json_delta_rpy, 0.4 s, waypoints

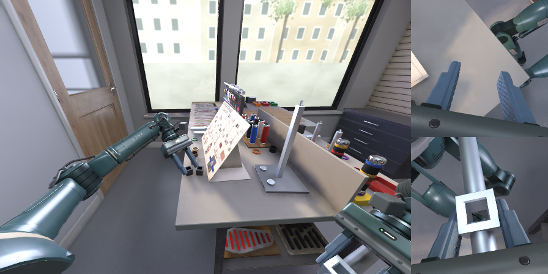R 291 -158 123, -48 57 -66, 76 65 0, 40. L 478 216 121, -30 -68 -67, -92 40 0, 46. Base. Head 19 27. Camera 116 29 452, 84 29 -45, 33 -95 0

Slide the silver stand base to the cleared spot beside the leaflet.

{"right": {"position": {"x": 0.2, "y": 0.1, "z": 0.9}, "rotation": {"roll": 0.1, "pitch": 0.1, "yaw": 0.0}, "grip": 0.00}, "left": {"position": {"x": 0.1, "y": 0.3, "z": -0.2}}, "base": {"forward": 3.7, "left": -69.2, "turn_left": 5.9}}
